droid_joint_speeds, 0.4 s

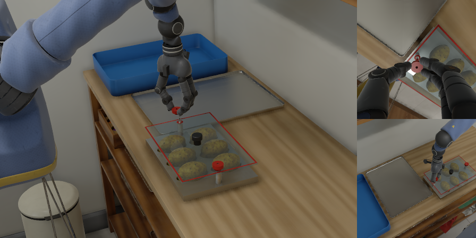R joints 130 19 -126 129 -51 16 -113, 564 -33 124, 0 1 -100, 61 -79 0, 20, tips 0 -24 177, 15 16 178, -15 22 178. Torso joints 612. Base. Camera 68 -1606 958, 27 84 -47, 94 -33 -6

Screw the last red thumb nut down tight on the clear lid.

[-0.01, -0.01, 0.00, -0.01, 0.00, 0.00, 0.00, 0.97, 0.000, 0.000, 0.000, 0.000, 0.000, 0.000, 0.000, 0.000, 0.000, -0.001, 0.000, 0.000, 0.000]
